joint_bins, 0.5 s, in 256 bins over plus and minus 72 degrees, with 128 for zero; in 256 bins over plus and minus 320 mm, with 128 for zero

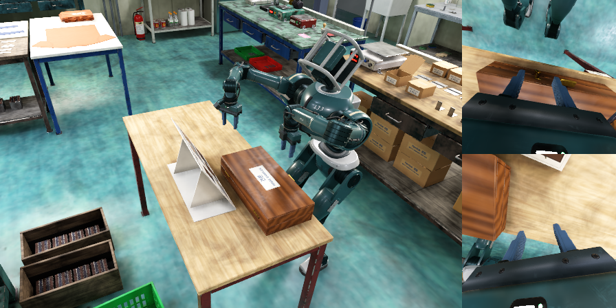R joints 104 46 -89 104 -78 98 28, 443 -195 180, 0 0 -100, 51 -86 0, 56. L joints 121 32 -102 134 112 -75 98, 274 79 152, 1 -1 -100, -1 100 -1, 56. Torso joints 334. Base. Camera 1060 1152 1066, -34 -74 -58, -91 41 2

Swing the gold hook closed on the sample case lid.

128 128 128 128 128 128 128 131 134 129 132 126 137 124 125 130 128 128 128 128
